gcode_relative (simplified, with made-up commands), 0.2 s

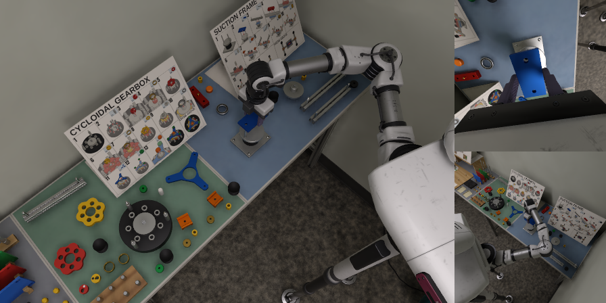R 660 214 158, 1 -1 -100, -93 -36 -1, 49. Base. Camera 79 569 1227, 41 -19 -89, -39 -92 1

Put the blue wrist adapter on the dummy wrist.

G91 G1 X-0.1 Y-0.3 Z-6.0 A0.0 B0.0 C0.0 S39.4
